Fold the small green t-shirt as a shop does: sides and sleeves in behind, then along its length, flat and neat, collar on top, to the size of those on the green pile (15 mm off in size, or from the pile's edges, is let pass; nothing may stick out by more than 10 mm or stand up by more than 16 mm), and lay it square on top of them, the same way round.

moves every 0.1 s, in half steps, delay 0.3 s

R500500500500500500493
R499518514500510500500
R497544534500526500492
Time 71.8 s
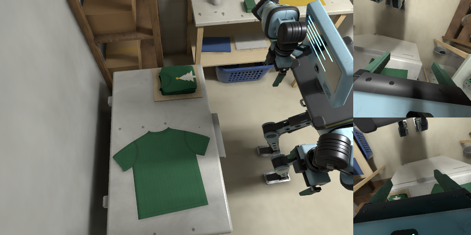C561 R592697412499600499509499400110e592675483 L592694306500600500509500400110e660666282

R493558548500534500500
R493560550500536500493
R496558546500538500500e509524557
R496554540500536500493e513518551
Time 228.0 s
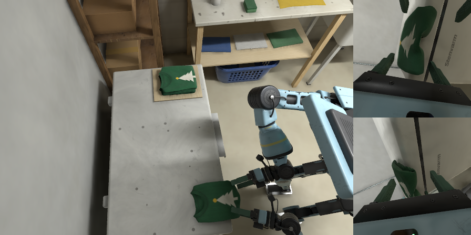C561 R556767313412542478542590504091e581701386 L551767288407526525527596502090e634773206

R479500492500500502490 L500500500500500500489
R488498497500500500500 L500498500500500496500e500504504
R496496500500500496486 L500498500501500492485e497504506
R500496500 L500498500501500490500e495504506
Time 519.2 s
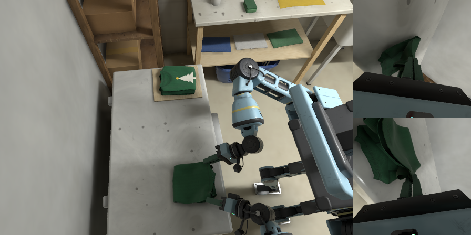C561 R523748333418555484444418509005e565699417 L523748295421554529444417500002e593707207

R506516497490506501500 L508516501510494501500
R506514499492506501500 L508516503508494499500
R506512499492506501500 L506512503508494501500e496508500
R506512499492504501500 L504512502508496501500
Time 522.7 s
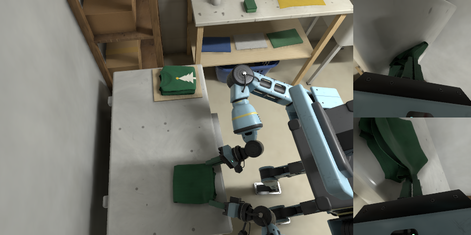C561 R526758334415550485447418523005e562708416 L526757294418550529445418486002e593717205

R498494496 L495490506502498500500
R497494494498502500500 L495490508
R495492491498502500500 L495490508502498498500
R495492491498502500500 L495492510504498498500
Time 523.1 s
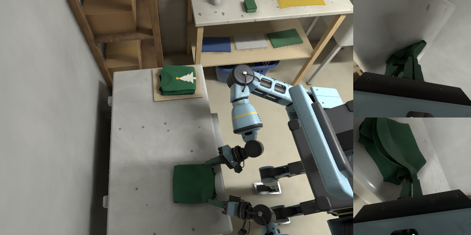C561 R526756334415550484447419525005e562707416 L525755295418550529444418484002e592716206

R497494492498502500500 L495492514
R497496492498502500500 L495494514502500500500
R499498492498500500500 L497496514502498500500
R501500490498500500500 L499498514e488492515
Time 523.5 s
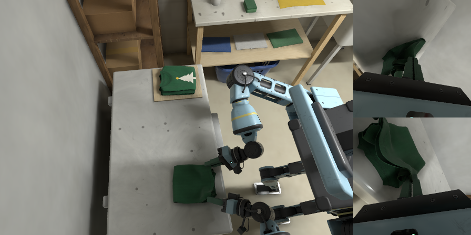C561 R525754332415550485448419527005e562707415 L524753297418550529444419482002e591715207

R501504488 L499500514
R501506490 L499502514
R501506492 L501506514502500498500
R500506496 L501506512
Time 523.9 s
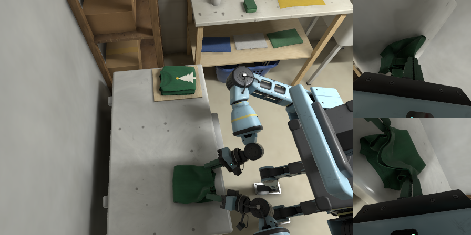C561 R525754330415550484448420529005e561707413 L524752300418550529444419481002e589714210

R500506498 L503506508500500500500
R502508500 L504508502
R504508500 L504510500
R504508500e500496496 L502512500
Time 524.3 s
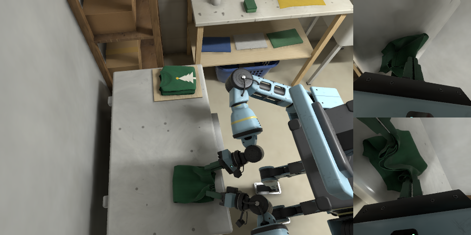C561 R525756328415550484448420529005e560708411 L524753303418550529444420480002e587715212

R502508500 L502512500
hold
R500500500
hold
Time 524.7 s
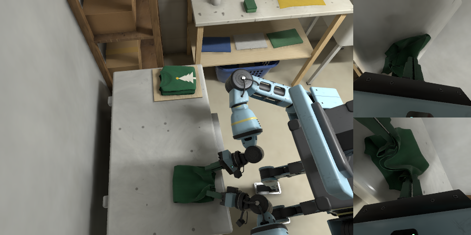C561 R525758328415550484448420528005e560708410 L524756303418550529444420480002e586716213

hold
R500506500 L500506500
R500510500 L500512500
R500510502502500500500 L500514498
R501510506504498500500 L500512498
R503508510 L503510494500502502500
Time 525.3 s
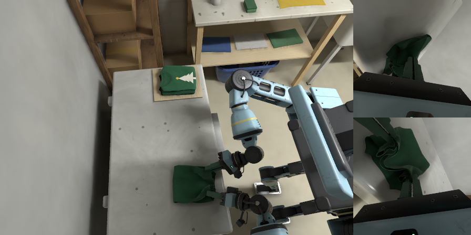C561 R526758328415550484448420529005e560709410 L525756303418550529444420480002e586717213

R503506512504498500500 L503510492498502502500
R503506508506496501500 L503510488496502502500e507498493
R501504506506496501500 L506508484496502502500e511494487
R501504506506496501500 L505506486496504502500
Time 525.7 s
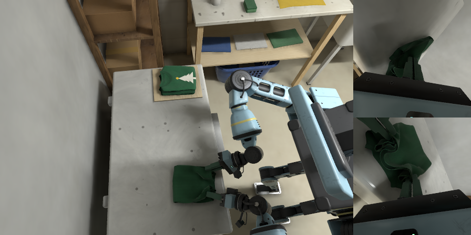C561 R526760330415550485448419527005e560710411 L525759302418550529444419481002e586719212

R503504506506496501500 L505506488494504501500
R503504506506496501500 L503504490492504501500
R501502506506496501500 L501502490492504501500
R502502504506496501500 L503502490494504501500
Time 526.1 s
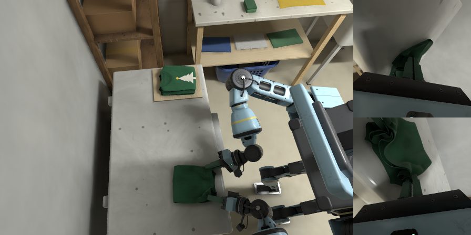C561 R526761331415550484448418521005e561708412 L526761299418549530445418485002e588719210

R502502504506498503500 L503502492494504503500
R500502504506498503500 L503502492494504503500
R500502504508496501500 L501504492494504503500
R502502504508496501500 L501504494494504503500
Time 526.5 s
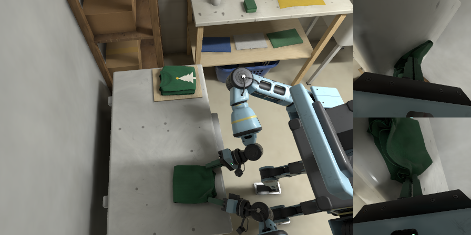C561 R527762332415551484447417516005e561708413 L526762297419550529445417491002e590718208

R502502502506496501500 L503502494494504503500
R502502502506496501500 L503502494494504501500
R502502502506496501500 L500502496494504501500
R500502502506496501500 L500502496494504503500
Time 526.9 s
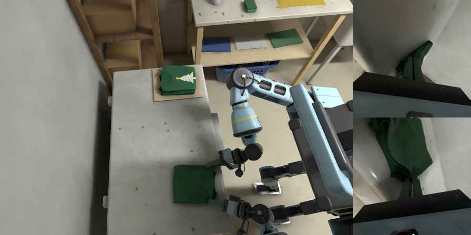C561 R527763333415550485448415510005e561707413 L527763296418550529447415497002e591718207

R500500502 L500502496494504503500
R500500502504498500500 L502502498494502501500
R500500502506498503500 L502502498494502501500
hold
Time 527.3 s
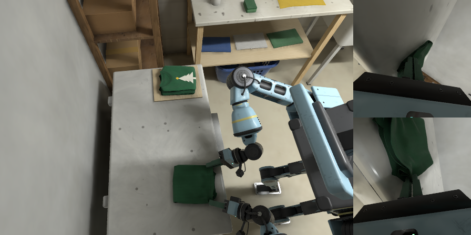C561 R527763334415550484448414504005e561706413 L527763294418550529449414503002e592717206

R502500500500498500500
hold
hold
hold
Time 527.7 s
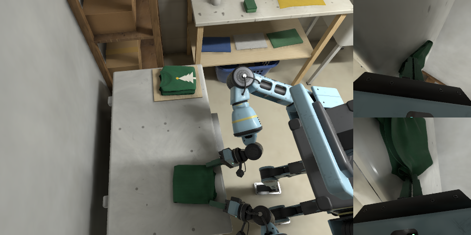C561 R527763334415550485449414501005e561706413 L527763294418550529450414507002e592717206

hold
L502498500
L504498498
L504498498
L504498498
L504496498
